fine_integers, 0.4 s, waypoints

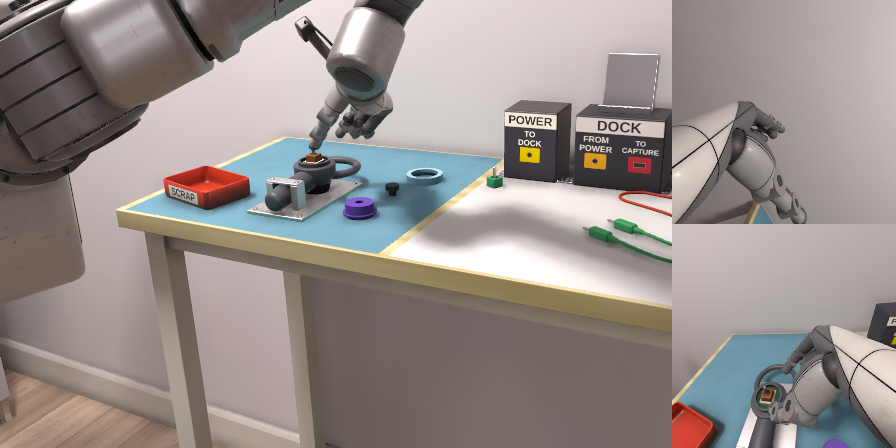R 551 47 895, -16 65 -74, 97 24 0, 28, tips 14 20 134, 16 81 135, 7 47 80, -11 44 71. L 387 532 1106, 84 -54 4, -54 -83 17, 104, tips 9 10 133, 25 -112 135, 6 -113 135, -11 -113 131. Base. Camera -121 -846 1185, 56 75 -36, 78 -62 -7
55120,4691,89486,-15424,-19576,-5937,2765,1363,2025,13371,1586,8119,13525,690,4703,7985,-1067,4356,7089,38684,53233,110604,18356,-3660,18224,10370,877,988,13310,2492,-11246,13485,647,-11254,13532,-1140,-11325,13129,0,0,0

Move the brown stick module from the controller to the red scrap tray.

55257,5138,89011,-15079,-19883,-5774,2750,1356,1977,13374,1621,8076,13524,688,4662,7987,-1083,4379,7075,38608,53057,110719,18342,-3678,18227,10370,878,987,13310,2493,-11248,13484,647,-11252,13532,-1140,-11324,13129,-1,-8,4
